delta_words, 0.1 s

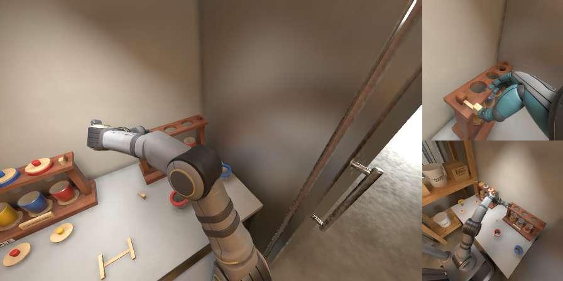R -309 409 532, -39 78 49, 72 -7 69, 47, tips 13 10 104, 21 69 106, 6 69 105. Base. Camera 710, 0 62 78, 100 0 0

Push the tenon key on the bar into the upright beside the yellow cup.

R right 14 up 17 near 14 tipaway 1 ccw 10 tipright 6 open 31t500481500i499515500m499519500 B500500500
